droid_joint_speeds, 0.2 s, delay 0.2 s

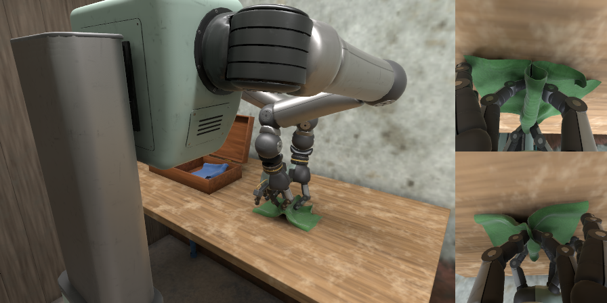R joints 81 16 -113 112 -72 -36 96, 439 -57 55, 32 -2 -95, 2 100 -2, 0, tips 0 -11 146, 23 80 145, 0 7 148, -23 78 145. L joints 81 -16 -130 42 -62 34 -115, 522 -56 17, -25 -2 -97, 0 -100 2, 9, tips 0 15 143, 23 -90 139, 0 -12 145, -23 -91 138. Torso joints 847. Base. Camera -291 -475 520, 71 63 -32, 66 -75 -2

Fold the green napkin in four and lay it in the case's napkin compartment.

[0.00, 0.00, 0.00, 0.00, 0.00, 0.00, 0.00, 1.00, 0.000, 0.000, 0.000, 0.000, 0.000, 0.000, 0.000, 0.000, 0.000, 0.000, 0.000, 0.000, 0.01, 0.01, 0.00, 0.00, 0.00, 0.00, 0.00, 1.00, 0.000, -0.016, -0.004, 0.000, 0.021, 0.008, 0.000, 0.023, -0.011, 0.000, 0.026, 0.013, 0.000, 0.000, 0.000, 0.00]
